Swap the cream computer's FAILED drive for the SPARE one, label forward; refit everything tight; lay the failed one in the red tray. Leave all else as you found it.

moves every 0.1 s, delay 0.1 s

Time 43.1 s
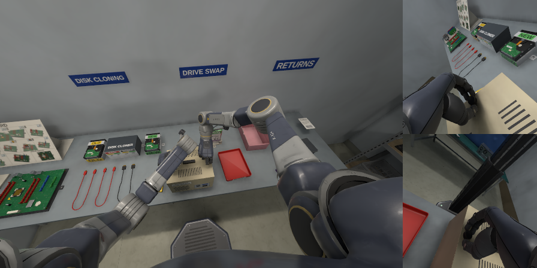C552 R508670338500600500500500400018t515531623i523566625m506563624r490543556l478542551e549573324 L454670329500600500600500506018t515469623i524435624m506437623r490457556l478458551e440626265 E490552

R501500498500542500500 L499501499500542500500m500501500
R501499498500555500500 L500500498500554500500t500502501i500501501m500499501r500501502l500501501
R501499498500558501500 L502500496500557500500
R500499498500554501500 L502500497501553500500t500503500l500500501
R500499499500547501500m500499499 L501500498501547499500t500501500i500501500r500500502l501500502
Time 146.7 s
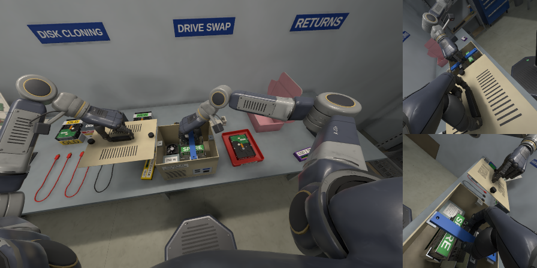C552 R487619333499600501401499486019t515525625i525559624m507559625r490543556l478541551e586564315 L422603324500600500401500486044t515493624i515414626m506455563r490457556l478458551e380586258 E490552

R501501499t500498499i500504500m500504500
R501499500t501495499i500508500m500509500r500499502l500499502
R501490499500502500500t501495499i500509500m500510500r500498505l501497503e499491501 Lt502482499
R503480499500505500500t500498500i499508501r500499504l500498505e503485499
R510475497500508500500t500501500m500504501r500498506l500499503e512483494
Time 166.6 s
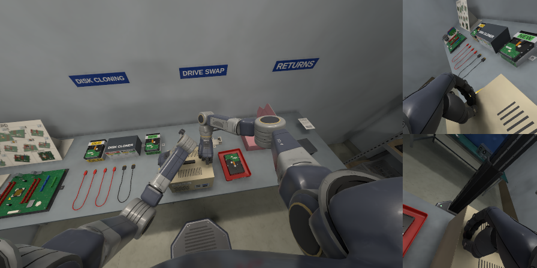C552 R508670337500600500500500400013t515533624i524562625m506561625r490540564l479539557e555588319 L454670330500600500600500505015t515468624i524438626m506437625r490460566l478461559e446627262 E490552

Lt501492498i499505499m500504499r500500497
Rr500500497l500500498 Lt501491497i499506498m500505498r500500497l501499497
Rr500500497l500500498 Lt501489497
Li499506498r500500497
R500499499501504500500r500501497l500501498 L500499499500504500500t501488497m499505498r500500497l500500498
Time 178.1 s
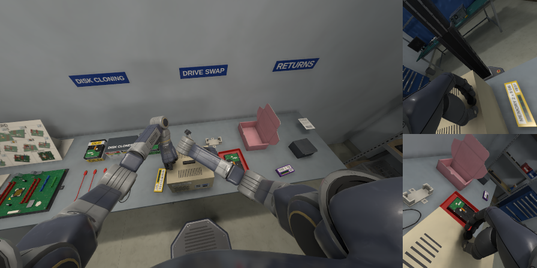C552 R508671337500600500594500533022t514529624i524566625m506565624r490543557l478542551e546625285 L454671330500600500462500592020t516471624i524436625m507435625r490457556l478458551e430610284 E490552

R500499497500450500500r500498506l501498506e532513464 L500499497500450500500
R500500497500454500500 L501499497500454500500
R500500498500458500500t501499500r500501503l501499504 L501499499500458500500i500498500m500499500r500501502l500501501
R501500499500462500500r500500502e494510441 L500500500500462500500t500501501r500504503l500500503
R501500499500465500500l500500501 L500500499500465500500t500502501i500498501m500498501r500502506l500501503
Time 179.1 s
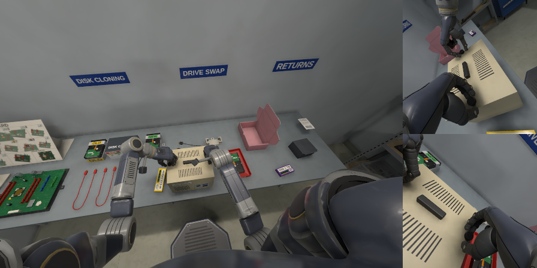C552 R508671337500600499478501597024t515527624i524566625m506567625r490540566l478539559e546633242 L454671330500600500404500471024t515473625i524434626m507433626r490460562l478461558e434630251 E490552

R502500499500455500500 L502500499500455501500r500500502
R501500499500451500500 L502500498500452501500
R501500499500452500500e543495546 L501500498500454500500m499500500r500501501l501500501
R501500499500454500500 L501500499501456500500
R502501499499456500500 L501500500500457500500
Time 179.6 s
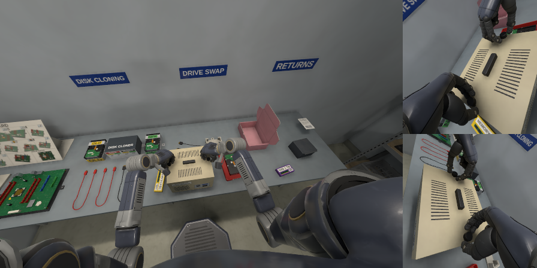C552 R508671337501600501409500542024t515527624i524566625m506567625r490540566l478539559e558632256 L453671330500600500463500407024t515473625i524434626m506433626r490459566l479461559e443633232 E490552

R501500499499457500500 L501500499500457500500
R500500499499458500500 L500501499500457500500
R500500499500457500500 L499500499500457500500
R500499499500456500500 L499500499500455501500
R499499499500453500500 L499501500500452501500
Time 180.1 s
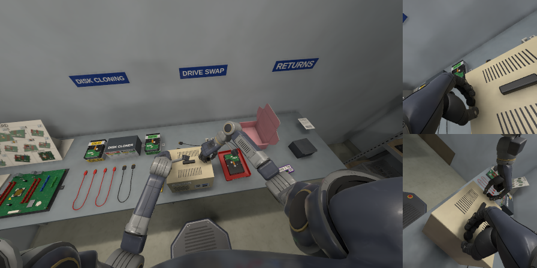C552 R508671337500600501407501462024t515527624i524566625m506567625r490540566l478539559e570622283 L454671330500600500542500409024t515473625i524434626m506433626r490460566l479461560e442633230 E490552

R499500500500448500500 L499501500500447500500i500499500
R499500500500444500500t500504500i500495500m500496500e471467547 L499501500500443500500t500495500i500506500m501505500
R499499500500442500500 L499500500500441500500
R500499500499449500500i500495500m500496500 L499500500499448500500t501495500i500506500m500506500
R500499499499471500500t500503500i500496500m500496500 L500500499499470500500t501499500i500502500m500501500
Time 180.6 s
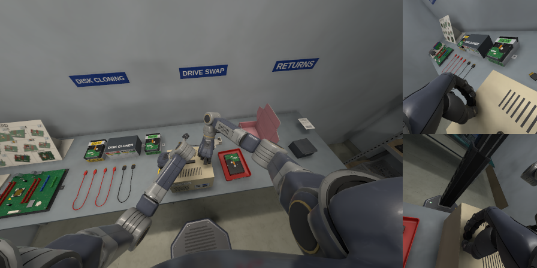C552 R508671337500600501474501403019t515529624i524563625m506564625r490540566l478539559e559606307 L454671330500600501598501479018t514470625i524438626m507437626r490460566l479461560e443630255 E490552

Rt500503500i500499499m500496500 Lt502493498i499503499m499504498r500500499l500500499
R501499498501499500500i499499499 Lt502487496i499506498m500507497r500500497l500500497
R501499498t500501500i499496499m500499500 Lt502483494i498508497m499509496
Rt501507498i499493499m500497499r500500498l500500499 Lt501485495r500500497
Rt501512496i499492498m500496497r500500497l501500497 L500499498t500485495i498509497m499509496r500500497l501499498
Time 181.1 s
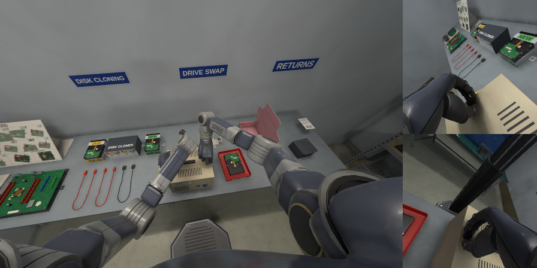C552 R508671337500600500500500400015t515531624i524562625m506561625r490540566l478539559e554603310 L454671330499600501600501505012t515467624i524441625m506438625r490460563l479461557e446627261 E490552

Ll501499498
R500499499500508500500t501512497i498492498m500494498r500500497l501501497 L500499498500507500500r500500497l501499498
R500499498500530500500t501512497r500500497l501501497 L500500497500529499500i499508497r500500497l500500498
R501500498501550500500e533520477 L500500497500550499500
R501500498501557500500t502513496i499491497m499493497r500500497l500500498 L500500497500558500500r499499497l500500498
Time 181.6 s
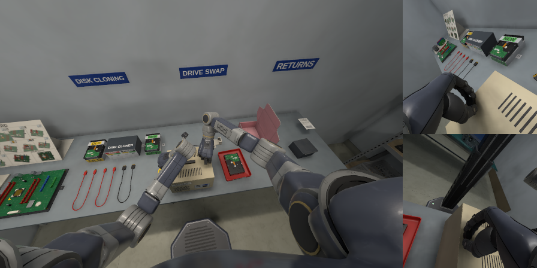C552 R508671337501600500470500405013t514533624i524561626m506560625r490540561l479540555e557606307 L454671329500600501597500476012t515467624i524442625m505439625r491460559l479460554e444629256 E490552

R500500498500557500500t503515495l500500498 L500500497500558500500
R500500498500552501500t504516494i498491497m500492496r500501497l500500498 L500500497500553500500
R500500498501547500500i498492497l500501498e513526453 L500500498501548500500t499485495r500499499l500499498
R500500498500545500500r500501498 L499500498501545500500
R500499498500543500500 L499500498501544500500
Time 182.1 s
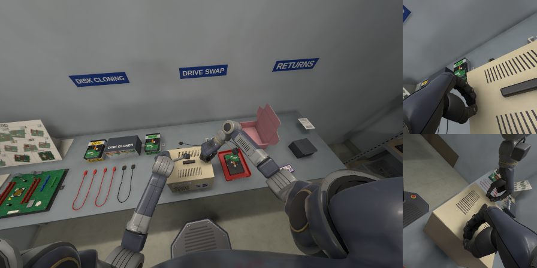C552 R509671337500600500404501473012t513533624i524559625m507560625r490541558l479540552e571621284 L454671330500600500533500406011t515466624i524441625m505438625r490459557l478459552e442633231 E490552

R500499498500542500500 L499500499501543500500r500498499
R499499498500542500500t505516495r499501499l500501499 L499499499501543500500
R499499498500543499500 L498499499500543500500
R499500498500544499500 L498500500500545500500
R499500498500549499500 L499500500501550500500
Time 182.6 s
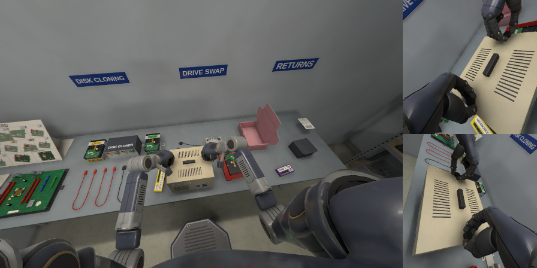C552 R508671337500600500415500553012t514533624i524560625m507560625r490542556l478542551e560632258 L454671329499600499453499411011t515467624i524442625m505438625r490457556l478458551e443633231 E490552

R499500497500552499500 L499499501501553499500e475494543
R499499498500546499500e471497472 L499499501500547499500
R499499498500538499500 L499499501500539500500
R499499498500535500500 L500499501500535500500
R498499498500530500500e522503518 L500499501500531500500t498484495
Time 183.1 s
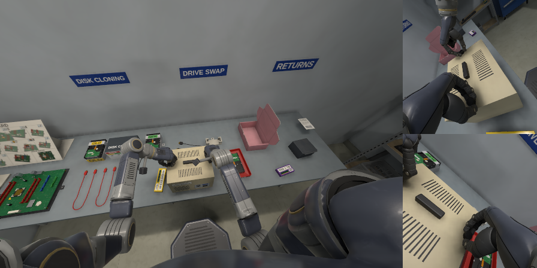C552 R509671337500600499484500599012t514533624i524560625m507560625r490542556l478542551e543632240 L454671330500600500403500477011t515467624i524442625m505439625r490457556l478458551e433630250 E490552

R499500497500523499500e548503540 L500499501501525500500
R500500497500520499500t506517495m499492497r500501499 L500499501501520500500
R500500498500519499500 L501499501500519501500
R499500498500519499500 L501499501500519501500
R499500498500519499500 L500499501500519500500
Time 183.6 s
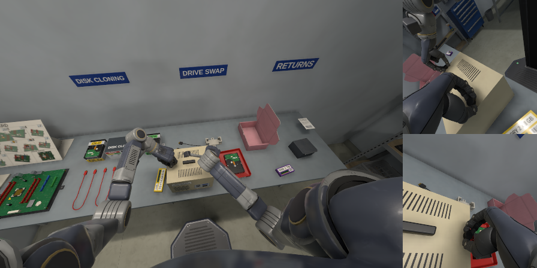C552 R508671337500600500527500596012t515533624i524560625m506560625r490543556l478542551e558632256 L453671330500600500402500521012t515467624i524442625m505439625r490457556l478458551e427625263 E490552

R500500498499524500500 L501499501500525500500
R500500499499534500500 L501499501501535501500
R499500499499541499500 L501499501501542501500
R499500500500548500500e471485547 L502499501500548501500
R499499500500553500500t504514496i498492498m500493497 L502499501500553501500t498487495i498505498m500507497
